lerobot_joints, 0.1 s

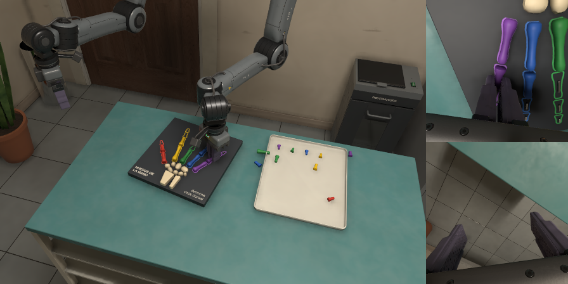R joints 29 3 0 79 9 -108 22, 583 -277 187, 0 1 -100, 52 85 0, 94. L joints 6 1 -17 86 60 -93 118, 435 216 36, 0 0 -100, -33 -94 0, 9. Torso joints 574. Base. Camera 1099 608 892, -60 -36 -72, -51 86 0
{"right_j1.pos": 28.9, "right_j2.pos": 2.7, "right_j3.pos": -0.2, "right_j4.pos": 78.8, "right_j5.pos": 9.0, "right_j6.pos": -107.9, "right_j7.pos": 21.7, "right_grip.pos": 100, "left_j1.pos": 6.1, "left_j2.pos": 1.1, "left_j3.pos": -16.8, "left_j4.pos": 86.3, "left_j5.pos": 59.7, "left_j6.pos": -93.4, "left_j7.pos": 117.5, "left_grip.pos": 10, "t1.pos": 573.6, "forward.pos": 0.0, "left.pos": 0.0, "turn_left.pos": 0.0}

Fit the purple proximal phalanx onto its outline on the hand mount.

{"right_j1.pos": 28.9, "right_j2.pos": 2.7, "right_j3.pos": -0.2, "right_j4.pos": 78.9, "right_j5.pos": 9.0, "right_j6.pos": -108.0, "right_j7.pos": 21.7, "right_grip.pos": 100, "left_j1.pos": 5.8, "left_j2.pos": 0.4, "left_j3.pos": -16.2, "left_j4.pos": 86.0, "left_j5.pos": 59.5, "left_j6.pos": -92.5, "left_j7.pos": 117.1, "left_grip.pos": 0, "t1.pos": 573.5, "forward.pos": 0.0, "left.pos": 0.0, "turn_left.pos": 0.0}
